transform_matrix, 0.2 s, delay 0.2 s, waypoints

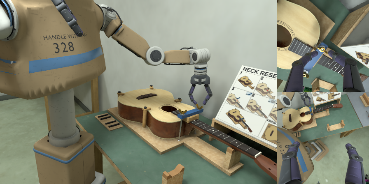R 232 -164 586, 32 46 -83, 69 -71 -13, 126, tips 0 -74 146, 0 74 147. L 483 451 208, 12 3 -99, 99 12 12, 28, tips 0 23 146, 0 -21 147. Base. Camera 579 -573 612, -37 86 -35, 91 41 4
right matrix: 0.650 0.691 0.315 0.232 0.532 -0.710 0.461 -0.164 0.543 -0.132 -0.830 0.586; gripper: 0.126; thumb: 0.000 -0.074 0.146; index: 0.000 0.074 0.147
left matrix: -0.122 0.986 0.117 0.483 0.992 0.119 0.029 0.451 0.015 0.120 -0.993 0.208; gripper: 0.028; thumb: 0.000 0.023 0.146; index: 0.000 -0.021 0.147
base: 0.000 0.000 0.000

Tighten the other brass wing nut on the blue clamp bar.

right matrix: 0.649 0.691 0.317 0.232 0.531 -0.710 0.462 -0.164 0.544 -0.132 -0.829 0.586
left matrix: -0.371 0.916 0.155 0.456 0.928 0.372 0.023 0.405 -0.037 0.153 -0.988 0.219; gripper: 0.057; thumb: 0.000 0.036 0.146; index: 0.000 -0.037 0.147
